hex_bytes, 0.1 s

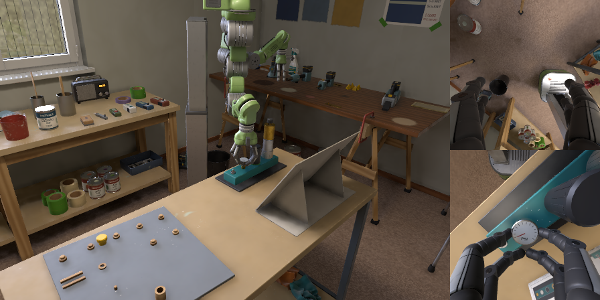R 99 660 1234, 0 100 0, 99 0 12, 37, tips 18 -26 146, 18 28 146, -18 8 141, -18 -8 141. L 379 518 2206, 0 100 0, 4 0 -100, 126, tips 18 74 147, 18 -74 147, -18 -74 147, -18 74 147. Base. Camera 751, 1 44 90, 100 -2 0

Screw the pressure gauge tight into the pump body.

8077DA804800800A3AD2B8007E080980083081480082E8108007D2810800800800800800800000800800800800800800800800800800800800800800800
